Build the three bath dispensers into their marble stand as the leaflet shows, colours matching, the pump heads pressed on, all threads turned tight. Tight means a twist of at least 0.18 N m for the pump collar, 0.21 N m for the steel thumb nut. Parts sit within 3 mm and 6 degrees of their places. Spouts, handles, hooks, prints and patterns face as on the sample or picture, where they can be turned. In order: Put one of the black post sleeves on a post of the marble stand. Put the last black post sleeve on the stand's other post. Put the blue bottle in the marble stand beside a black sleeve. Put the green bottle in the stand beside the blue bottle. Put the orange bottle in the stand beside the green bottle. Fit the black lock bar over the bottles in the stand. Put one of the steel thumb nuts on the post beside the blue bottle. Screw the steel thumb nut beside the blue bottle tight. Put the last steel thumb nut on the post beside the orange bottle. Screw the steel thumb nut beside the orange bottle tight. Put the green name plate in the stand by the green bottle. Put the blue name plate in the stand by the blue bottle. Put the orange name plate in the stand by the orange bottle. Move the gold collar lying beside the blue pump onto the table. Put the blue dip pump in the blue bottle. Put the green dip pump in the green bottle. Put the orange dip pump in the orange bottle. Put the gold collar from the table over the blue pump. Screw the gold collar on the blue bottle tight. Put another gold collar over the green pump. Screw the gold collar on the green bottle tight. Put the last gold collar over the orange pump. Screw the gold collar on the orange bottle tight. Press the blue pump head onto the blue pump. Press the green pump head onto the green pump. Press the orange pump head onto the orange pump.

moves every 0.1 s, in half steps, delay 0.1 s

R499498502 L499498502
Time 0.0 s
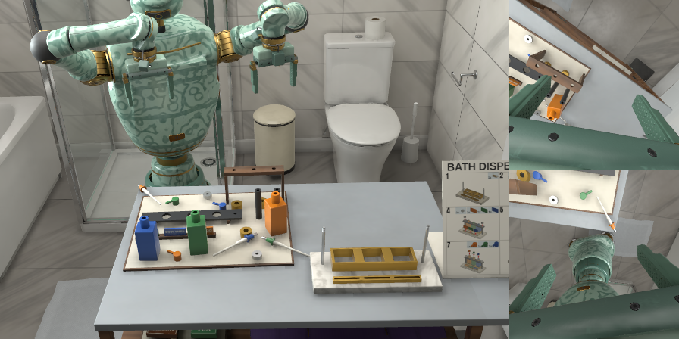C532 R419678639500600500407500464110e348637648 L509675651500600499593500536110e528643718

B500502497
B501507488
B503513476
B504520464
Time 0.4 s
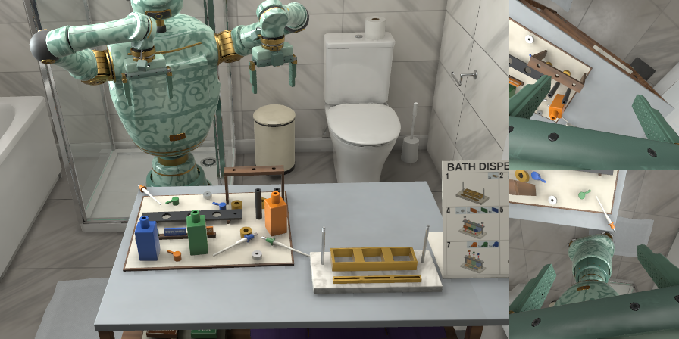C532 R418678639500600500406500465110e348636649 L508675650500600499594500535110e528642717

B506526453
R502500501 B507531443
L502500501 B508535435
B509539428
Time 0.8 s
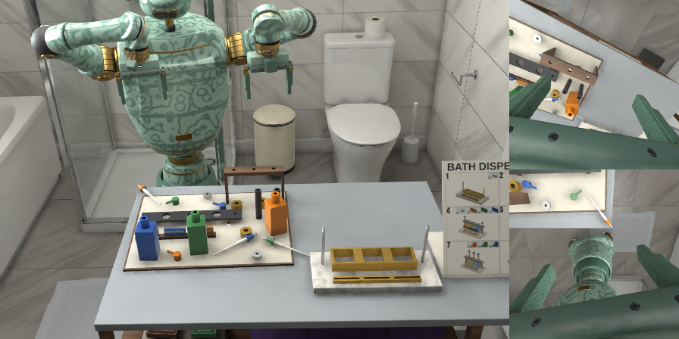C532 R413678640500600500402500480110e345636659 L504675637500600499598500520110e533642702

B511542423
B511543421
B511543420
B511542421
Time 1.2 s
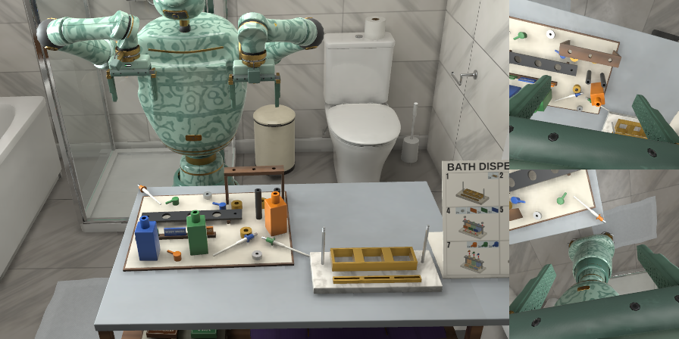C532 R406678643500600500400500503110e343637676 L493675620500600499600500498110e536643677

B510541424
B509538431
B508534438
B507529446
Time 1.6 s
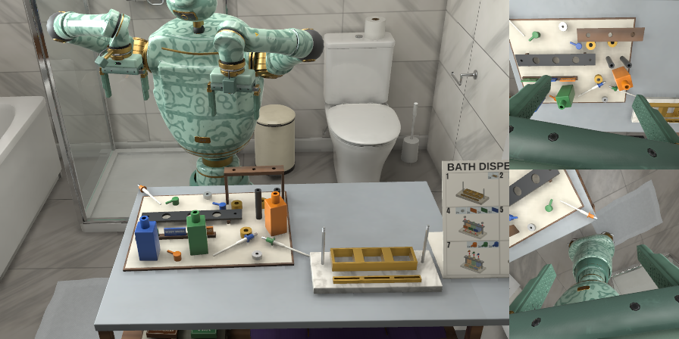C532 R399678647500600500403500524110e345637694 L480675606500600499597500476110e534643652

B505524456
B503518467
B502512479
B501505491
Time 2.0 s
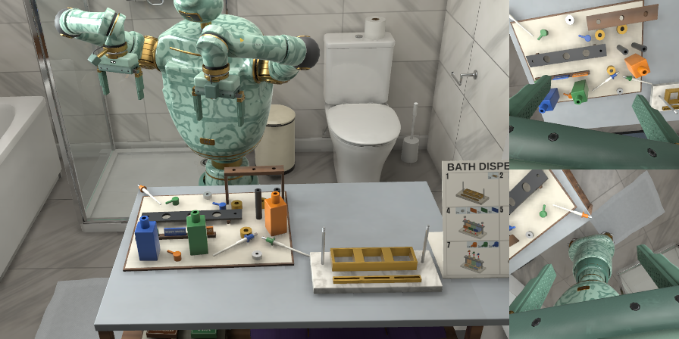C532 R396678650500600500407500536110e349637704 L471675599500600499594500465110e530643637

B499504493
B496509484
B494517470
B492524458
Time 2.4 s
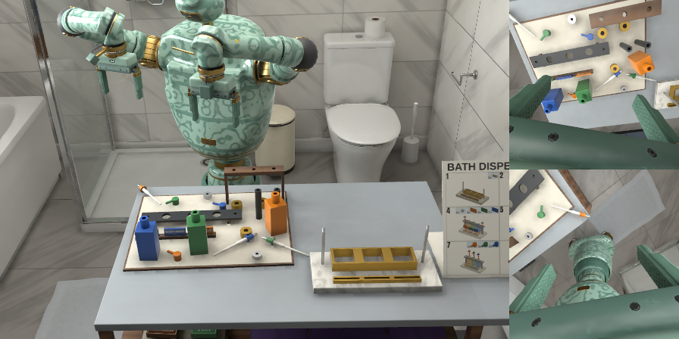C532 R395678653501600500408501539110e350637707 L468675599500600499592500461110e529643634

B490530448
B488535439
B487540430
B487542426
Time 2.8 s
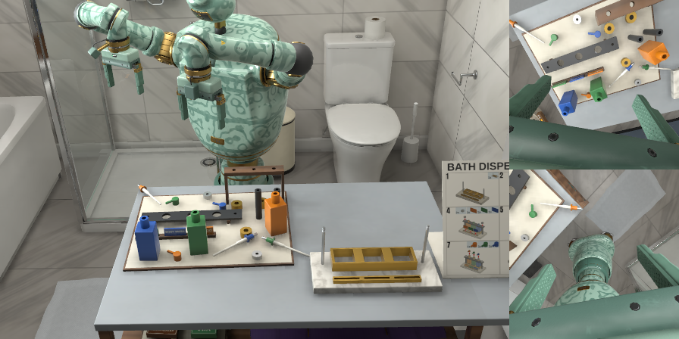C532 R395678664501600500416501554110e359637724 L458675599500600499584500446110e524643624

B486544423
B486545422
B486545422
B486543424
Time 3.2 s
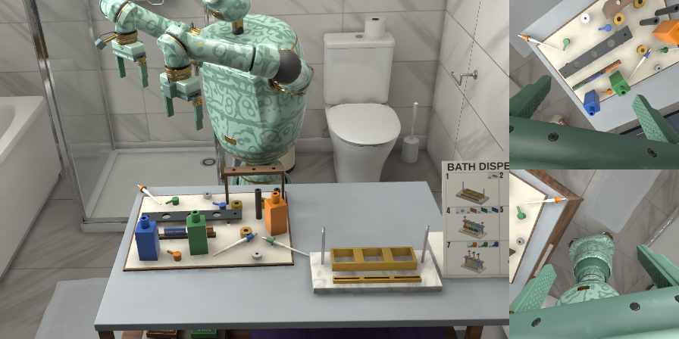C532 R399678679500600500430501571110e376637745 L445675602500600499570500429110e516643612

B487540430
B488536438
B490531447
B492524458
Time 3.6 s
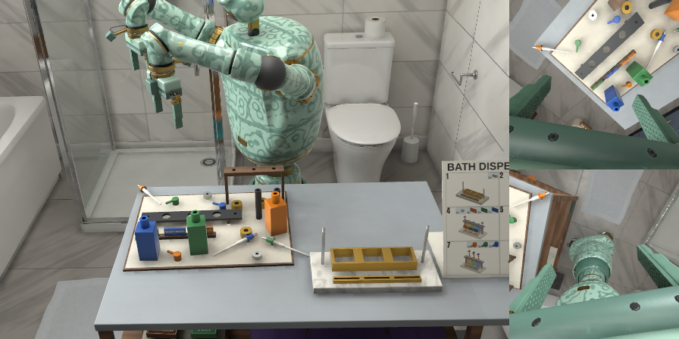C532 R405678692500600500446500584110e396637762 L435675606500600500555500416110e505642602

B494518468
B496510481
hold
hold
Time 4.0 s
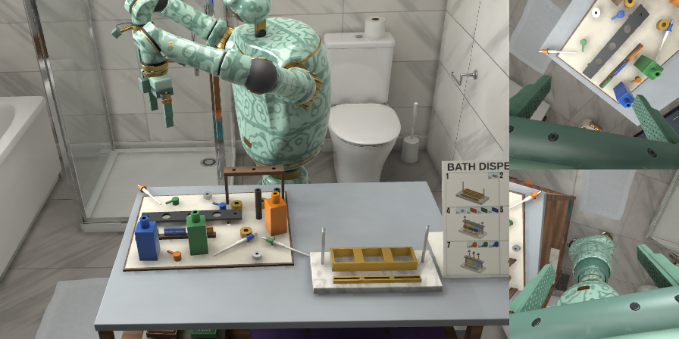C532 R407678696500600500453500588110e407637768 L431675609500600500548500412110e499643598

hold
hold
hold
R502496501 L502496501
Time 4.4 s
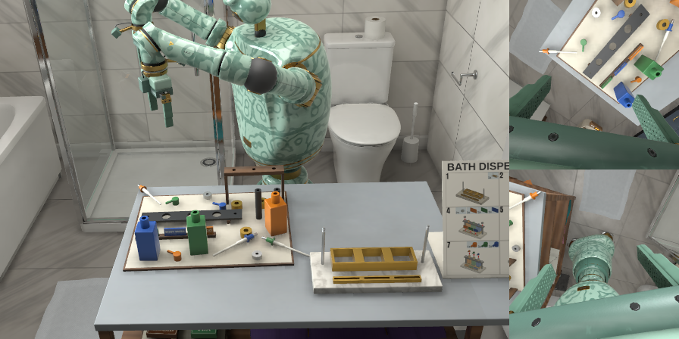C532 R407678696500600500452500588110e407637768 L431675609500600500548500412110e499643598

R503486502e506486502 L503484502e507476507
R503468502e512466504 L503468502e511452515
R505452503499500502500e516452502 L505450503499500502500e511440520
R505446503e517448500 L505444503e506442519
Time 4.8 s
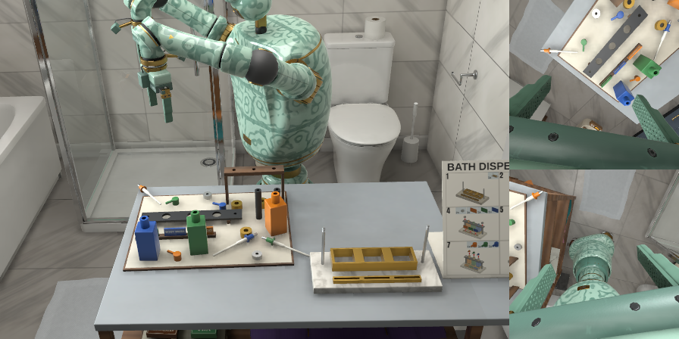C532 R407673697500600499452501588110e408633768 L431670609499600500548500412110e500637600

R502450501e516450499 L502448501e504446518
R500454497e514452498 L498456499e502452514
R498458499e513454499 L498460499e501456513
R500460500e513456499 L500460500e501456513
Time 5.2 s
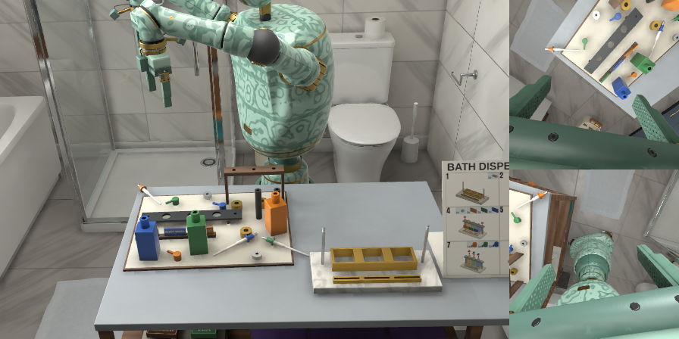C532 R408662697500600499452501588110e412622768 L431660609499600499548500412110e501626604

R500468500e508462499 L500468500e500460510
R498482499501500498500e504472498 L498482499500500500500e499472504
hold
hold
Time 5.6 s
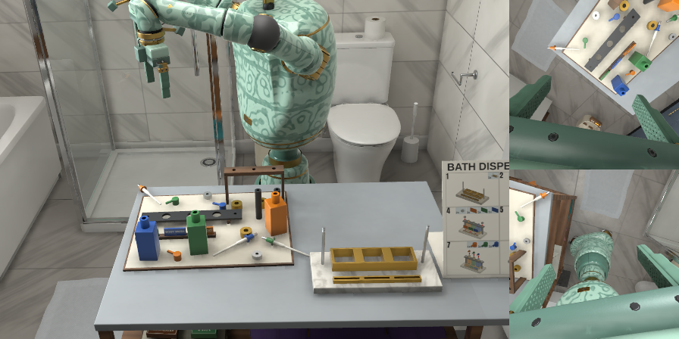C532 R407657697501600500453500588110e414614768 L431654609499600499548500412110e501618606

hold
hold
hold
hold
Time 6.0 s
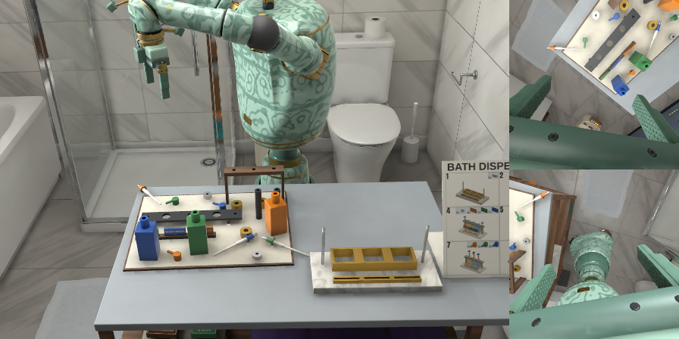C532 R407657696501600500452500588110e414614768 L431654609499600499548500412110e501618606

L497500500
L492502504500502503500
L487506508500502507500
L483508510502502511500
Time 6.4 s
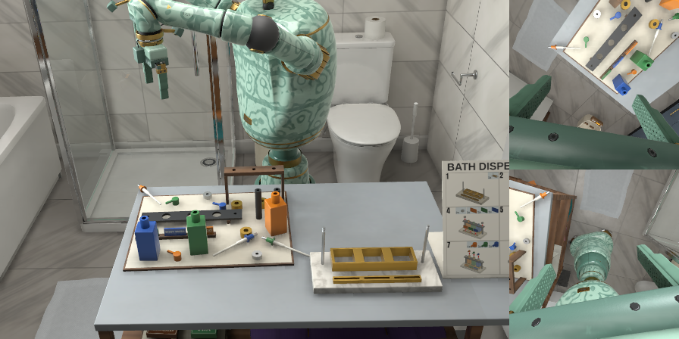C532 R407657696501600500452500588110e414614768 L429655609498600500547501412110e501618606

L476508513502504514500
L470510515501506516500
L463510518501506520500
L456508520501506526500
